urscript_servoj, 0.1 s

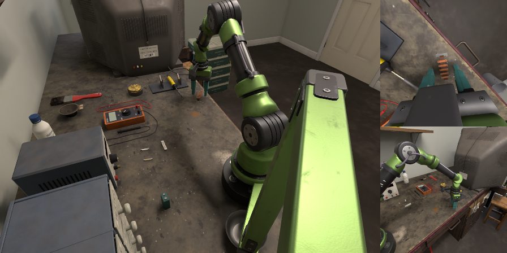R joints 42 45 -13 83 -5 62 4, 317 -385 31, 0 0 -100, -98 -19 0, 48. Camera 14 423 555, 30 -70 -65, -92 -40 0
servoj([0.7303, 0.7905, -0.2279, 1.4517, -0.0918, 1.0835, 0.0743])
rq_move(124)

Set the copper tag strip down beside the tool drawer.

servoj([0.7350, 0.8177, -0.2223, 1.4528, -0.0747, 1.0473, 0.0779])
